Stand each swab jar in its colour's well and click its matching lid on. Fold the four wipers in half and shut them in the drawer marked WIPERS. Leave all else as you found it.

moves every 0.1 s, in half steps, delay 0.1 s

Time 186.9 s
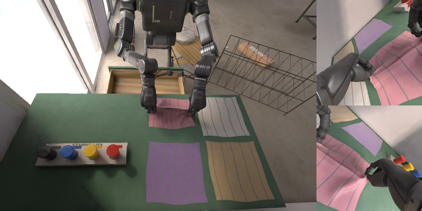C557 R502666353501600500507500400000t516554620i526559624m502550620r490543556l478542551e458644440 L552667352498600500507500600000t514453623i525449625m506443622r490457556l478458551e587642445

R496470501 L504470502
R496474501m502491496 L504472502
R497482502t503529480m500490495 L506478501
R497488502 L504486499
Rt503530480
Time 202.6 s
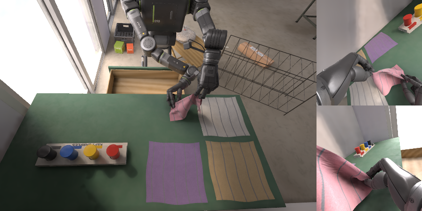C557 R532670361497550414403479491000t515537625i524548625m506549626r491540559l479540553e494642448 L552629351498600500507500600000t514453623i525449625m506443622r490457556l478458551e582619438

hold
R494496502501498502500l500501499
R490494503502494503500r499501499l500501499 L496498505
R482490503506490505500 L495498506
R480488502507488507500r499501499 L495498506
R477486502507486507500r500502499 L495498506500502500500
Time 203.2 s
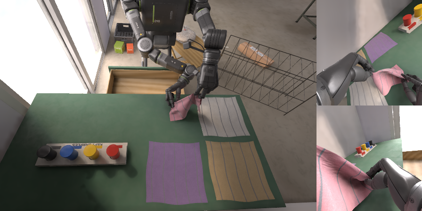C557 R530669361499553415404477486000t515537625i524548625m506549626r490541557l478541551e490642446 L552629352498600500507500600000t514453623i525449625m506443622r490457556l478458551e582619438

R475486503507484507500 L493498507
R475484503509484509500 L493498507
R474482501510482510500 L493496507
R474482501510482510500 L494498509
R471482501513480511500 L493498510
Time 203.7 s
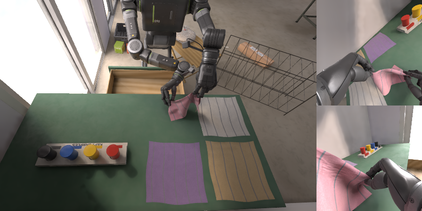C557 R525666361507559420409471471000t515538625i524548625m506549626r490543556l478541551e476643442 L551629353498600500508500600000t514453623i525449625m506443622r490457556l478458551e583620438

R472480503513480511500e440482484 L493498510
R470478502513478511500 L491498509500502500500
R470478502513478511500 L493500510
R471478501514478512500 L493500510
R473476500514476512500 L493500510
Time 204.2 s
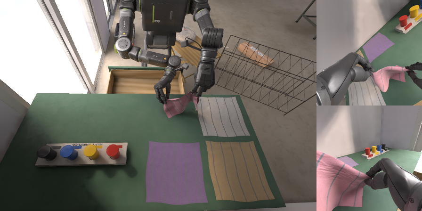C557 R518662362515569429419467452000t515538625i524549625m506549626r490543556l478541551e460640438 L549629355498600500509500600000t514453623i525449625m506443622r490457556l478458551e583622438

R471474501514476512500 L493500510
R471476501515474514500 L493500510
R471474501515474514500 L493500510498502501500
R473474500515474514500 L493502510
R473474500514476512500e451466500 L493502510
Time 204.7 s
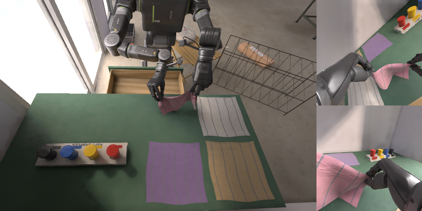C557 R511657362520579442436466431000t515538625i524549625m506549626r490543556l478541551e446634438 L547630357497600500509500600000t514453623i525449625m506443622r490457556l478458551e583624438

R476474500514474512500 L493502510
R474474501515474514500 L493502510
R476474500515474514500 L493502510500502500500e506502501
R477474499515474514500 L493502510
R478476501517476513500 L494502512
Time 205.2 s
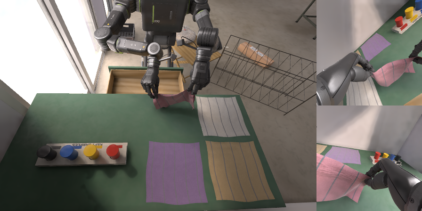C557 R505652362521588457457469415000t515538625i524549625m506549626r490543556l478541551e435626438 L545631359497600500510500599000t514453623i525449625m506443622r490457556l478458551e584626439

R480472500515476514500 L494504512
R480474500514476512500 L493504510
R482476498514476512500 L494504509500502500500
R482476498514476512500 L494504509
R484476499514476512500 L494504509
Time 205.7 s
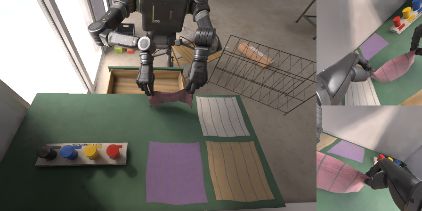C557 R500646362518595473479477405000t515538625i524549625m506549626r490543556l478541551e429619439 L544633361497600500511501599000t514453623i525449625m506443622r490457556l478458551e585627439

R486476500513478511500 L494504509
R486478500513480511500e496472501 L494504509
R488478501511480512500 L494504509
R488478501511480512500 L496504508500502503500
R493482500511482509500 L497504510
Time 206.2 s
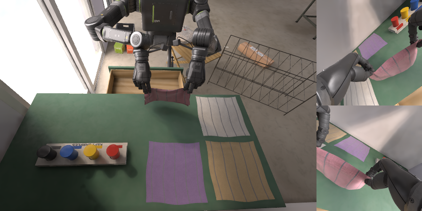C557 R496641362512598487499487401000t515538625i524549625m506549626r490543556l478541551e427613440 L542634362497600500511501599000t514453623i525450625m506443622r490457556l478458551e585629440

R493482500510482507500 L499504508e507502503
R494482499509484509500 L496502508e510496500
R493482500509486509500 L497502507e512492499
R494486502507486507500 L496502508e507496500
R496486501506488505500
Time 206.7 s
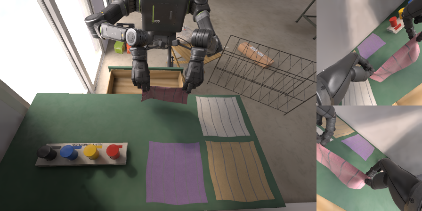C557 R494638362506600497514496401000t515538625i524549625m506549626r490543556l478541551e428609439 L541636364496600500512501599000t514453623i525450625m506443622r490457556l478458551e587630440

R497490502503492505500 L498500504
R500494503502496503500
L500500503
hold
hold
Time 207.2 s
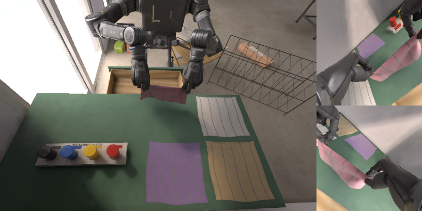C557 R493636362503600500519499402000t515538625i524549625m506549626r490543556l478541551e430607438 L541636364496600500512501599000t514453623i525450625m506443622r490457556l478458551e587630441

hold
hold
R501498502
hold
hold
R501498502
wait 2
R500498507 L500498507
R497498512 L497498512
R491500521 L493500522
R488500531 L488500531
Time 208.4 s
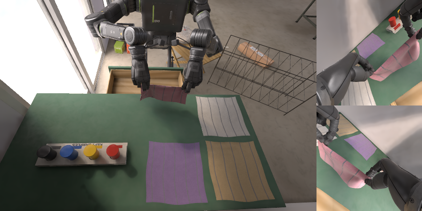C557 R493637364504600500519499402000t515538625i524549625m506549626r490543556l478541551e429607439 L540636365496600500512501599000t514453623i525450625m506443622r490457556l478458551e587630441

R481504543 L483502542
R479504550 L479504550
R473504556 L476506556
R475504557 L476506559
R473506561e454500528 L475506562
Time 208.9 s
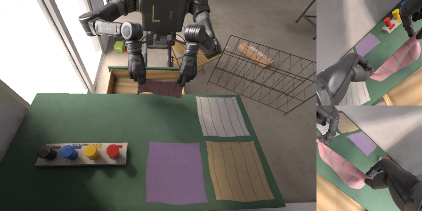C557 R488638375504600499519498402000t515538625i524549625m506549626r490543556l478541551e420609443 L535638376496600499512501599000t514453623i525450625m506443622r490457556l478458551e589635442

R475506562 L475506562
R476508559 L476510559
R478518555 L476518556
R483532544 L484532543
R490546534 L490548534
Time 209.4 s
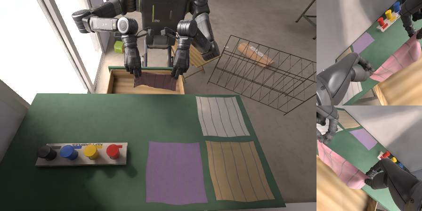C557 R482642389504600499519498402000t515538625i524549625m506549626r490543556l478541551e409611451 L529641391496600499512501599000t514453623i525450625m506443622r490457556l478458551e588641445

R496558522 L498558521
R500562514 L500562514
R501562512 L503562510
R501562512 L502562513e517532524
R499560513e496524508 L502560513
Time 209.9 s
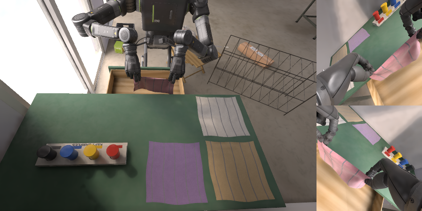C557 R481657393504600500519499402000t515538625i524549625m506549626r490543556l478541551e405618454 L528656395496600500512501599000t514453623i525450625m506443622r490457556l478458551e590651451

R500562514e496522508 L502562513
R500562514e496522508 L500562514
R500560517 L500560520
R499556526 L500556527
R498552536 L501552536
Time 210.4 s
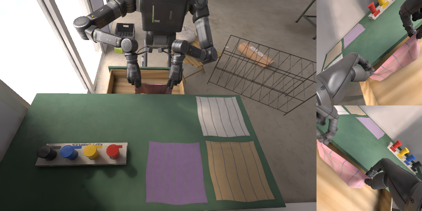C557 R481672396504600500519499402000t515538625i524549625m506549626r490543556l478541551e403624457 L528672399496600500512501599000t514453623i525450625m506443622r490457556l478458551e594659457

R500548544 L500548542
R501544546 L501544546
R499544547 L499544547
R499544547 L499544547
R499542547 L499544547
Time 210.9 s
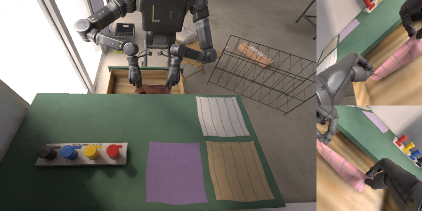C557 R480685407504600499519499402000t515538625i524549625m506549626r490543556l478541551e401630461 L528684409496600500512501599000t514453623i525450625m506443622r490457556l478458551e597667466

R499542547 L500544549
R499542547 L499542547
R498544548e493516517 L499542547e514516534
R499540547 L501538546
R498536546 L501536546
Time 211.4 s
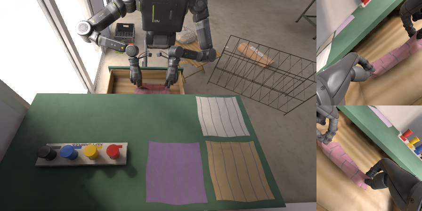C557 R480696419504600499519499402000t515538625i524549625m506549626r490543556l478541551e398636466 L527695420496600500512501599000t514453623i525450625m506443622r490457556l478458551e600673475

R499526543 L500528542
R498516536 L500518534
R500510524 L500510524
R502506516 L500506517
R500502507
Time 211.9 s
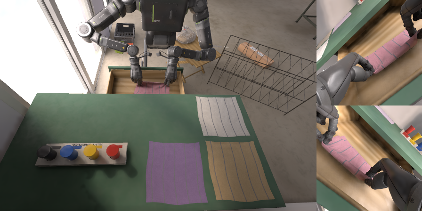C557 R480702427504600499519499402000t515538625i524549625m506549626r490543556l478541551e397639470 L527701429496600500512501599000t514453623i525450625m506443622r490457556l478458551e603676482

hold
hold
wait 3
R502498499 L502498499
hold
hold
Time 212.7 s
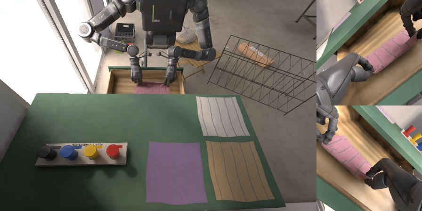C557 R480702427504600499519499402000t515538625i524549625m506549626r490543556l478541551e397639471 L527701429496600500512501599000t514453623i525450625m506443622r490457556l478458551e603676482

hold
R501496504 L502498503
R500494507 L502496506
R501490512 L503492510
R500486517 L500488514
R501484522 L502486516
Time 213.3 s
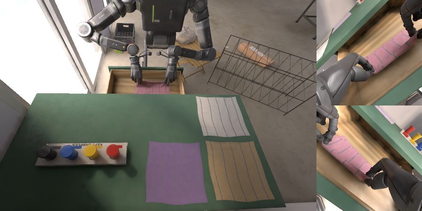C557 R480701429504600499519499402000t515538625i524549625m506549626r490543556l478541551e397639471 L527700430496600500512501599000t514453623i525450625m506443622r490457556l478458551e603676483

R500484520 L500486517
R502488516 L500490514
R500492510 L501494509
R501494504 L501496504
R501496502
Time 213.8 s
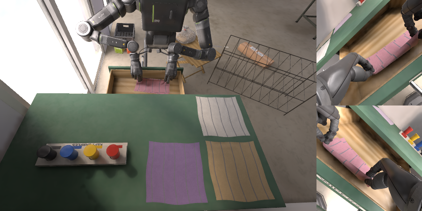C557 R479698433504600499519499402000t515538625i524549625m506549626r490543556l478541551e396638472 L527698433496600500512501599000t514453623i525450625m506443622r490457556l478458551e603677483

hold
hold
R502500499t502514495i498496498m500494496r500500501 L502500499t506467480i495515492m499511495r500501501l500500501
R500500497t501499498i501512502m501509499r500498503l500500503 L502500496t503491495i498498499m500498500r500500503l500500503
R501502494t500482500i502525502m500523500r500499505l501498507 L503502493t502523502i501478501m501483503r500503506l501502506
R501502492t500475500i502529500m499525500r500498505l500499505 L501502492t503533502i502474500m501478503r500502505l501502506
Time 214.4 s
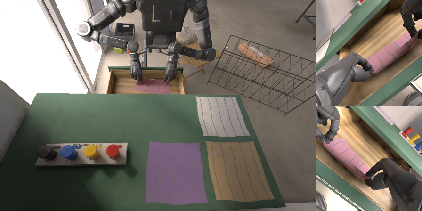C557 R480698432504600500519499402001t515538624i524553627m507554625r490542558l478541553e396639472 L527698433496600500512501599000t512453622i523446625m505439623r490457558l478459553e603677483

R503502490i499521498m499521500 L501502492t502536501i500476500m501481502r500501503l501502505
R501500492r500500502l500500502 L501502492t500518499i500488499m500491500r500500502
R501500494i499504499r500500502 Lt500506500i500497500m500498500r500500502
R500498497t500499500r500500502 L502498499r500500502l500500501
R503490500r500500502l500500501 L500490500t500499500r500500502
